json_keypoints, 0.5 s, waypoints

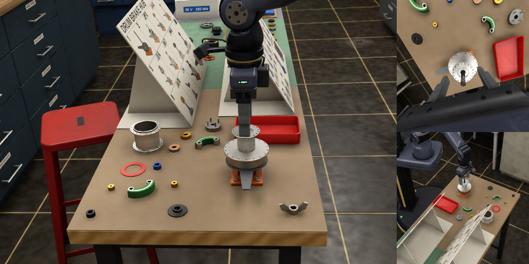R 437 -268 126, 1 -1 -100, -35 -94 0, 69. Camera 682 545 573, -16 -86 -48, -97 22 -7
{"arm": {"points": [436.0, -266.8, 245.9, 452.2, -225.7, 125.7, 421.3, -309.6, 126.1]}}

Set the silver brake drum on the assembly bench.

{"arm": {"points": [436.4, -267.4, 225.9, 445.3, -245.7, 105.8, 428.7, -290.6, 106.0]}}
